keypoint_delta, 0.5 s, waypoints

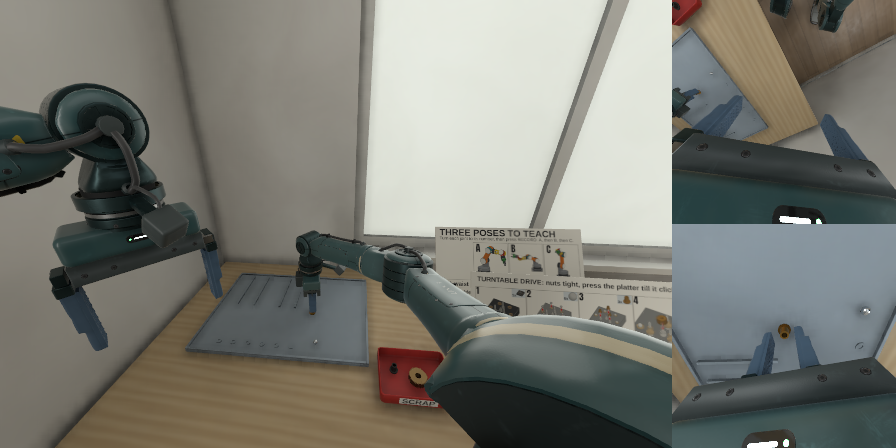R -71 529 593, 0 100 0, 11 0 -99, 29. L -210 216 234, 0 100 0, -74 0 -68, 110. Base. Camera 572, 0 40 91, 100 0 0

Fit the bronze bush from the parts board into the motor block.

R498527500500501500500501500 B500500500
